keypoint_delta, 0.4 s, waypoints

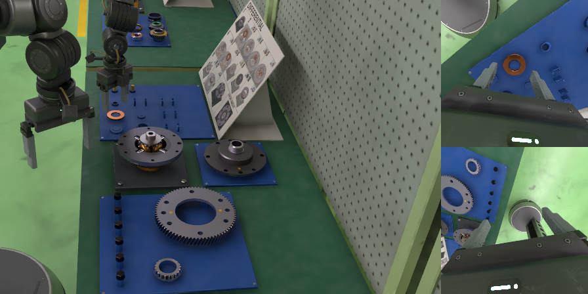R -254 676 967, 0 100 0, -75 0 -66, 110. L -247 935 1621, 0 100 0, 58 0 81, 71. Base. Camera 987, 5 55 83, 100 -9 0

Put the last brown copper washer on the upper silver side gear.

R500500500 L503531499 B500500500
